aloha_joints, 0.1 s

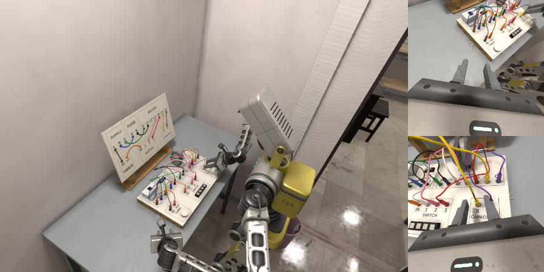R joints 80 45 -122 138 2 -78 105, 389 -121 923, 76 16 -62, 20 -98 0, 35. L joints 91 119 -101 117 130 -56 -69, 309 397 1019, 48 -58 -66, -77 -64 0, 36. Torso joints 453. Base. Camera 16 828 1960, 31 -71 -63, -86 -49 12
[1.595, 2.071, -1.762, 2.046, 2.272, -0.974, -1.207, 0.33, 1.398, 0.788, -2.129, 2.415, 0.029, -1.358, 1.832, 0.32, 0.453, 0.000, 0.000, 0.000]

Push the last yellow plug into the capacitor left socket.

[1.595, 2.071, -1.764, 2.046, 2.272, -0.972, -1.208, 0.33, 1.506, 0.844, -2.079, 2.491, 0.158, -1.333, 1.760, 0.32, 0.453, 0.000, 0.000, 0.000]
